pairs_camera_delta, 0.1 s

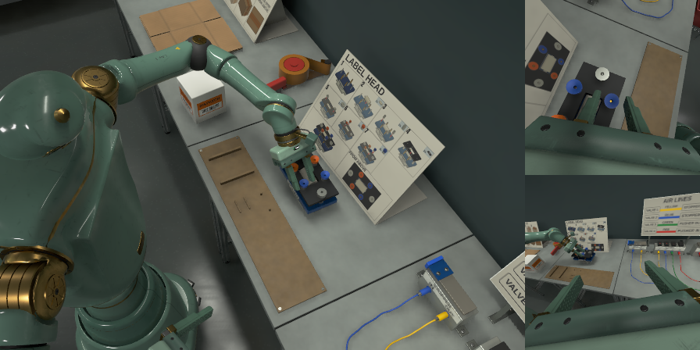R -50 259 723, 66 -28 70, 71 54 -46, 110. L 111 17 1254, 33 86 39, -83 46 -32, 42. Base. Camera 2000, 0 -58 -81

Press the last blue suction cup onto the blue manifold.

R: position x=+0 y=+0 z=+0 | L: position x=-15 y=-18 z=-23 | base forward=+0 left=+0 turn_left=+0.0
